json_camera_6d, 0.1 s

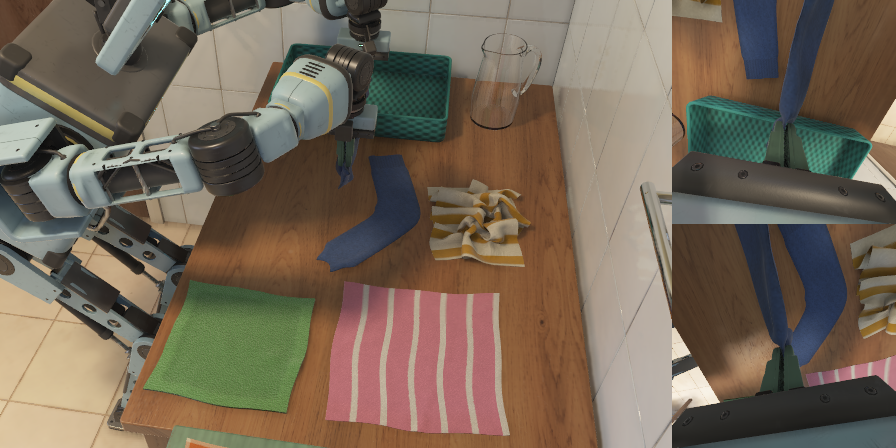R 18 -129 1355, -2 71 70, 99 12 -10, 3. L 60 -320 1542, -1 72 69, -99 -10 10, 3. Base. Camera 1021, 0 -72 -70
{"right": {"position": [0.018, -0.129, 1.355], "rotation": [0.156, -0.689, 0.707, 0.988, 0.122, -0.099], "gripper": 0.003}, "left": {"position": [0.060, -0.320, 1.542], "rotation": [-0.139, 0.684, -0.716, -0.990, -0.101, 0.096], "gripper": 0.003}, "base": [0.000, 0.000, 0.000]}

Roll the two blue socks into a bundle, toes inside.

{"right": {"position": [0.050, -0.136, 1.362], "rotation": [0.292, -0.666, 0.687, 0.956, 0.209, -0.204], "gripper": 0.005}, "left": {"position": [0.110, -0.322, 1.547], "rotation": [-0.122, 0.691, -0.713, -0.993, -0.086, 0.086], "gripper": 0.001}, "base": [0.000, 0.000, 0.000]}
